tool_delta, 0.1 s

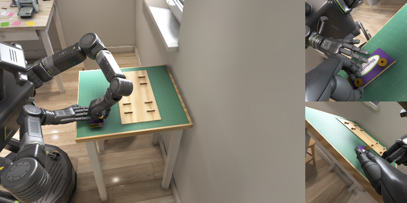R -333 804 655, 13 97 22, 82 -23 52, 30, tips 55 104 75, 27 143 97, 4 153 102, -18 145 97, -40 123 85. L -195 753 653, 1 100 0, 100 -1 2, 23, tips 15 -30 123, 24 -67 125, 6 -68 125, -10 -43 57, -22 -41 52. Base. Camera 1563, 4 70 71, 100 -6 0

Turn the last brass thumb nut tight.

R499495508507501501485t500500500i500500500m498488512r499491509l500500500 L501500500501500447502t500503501i500501500m500500500r500501506l501502505 B500500500
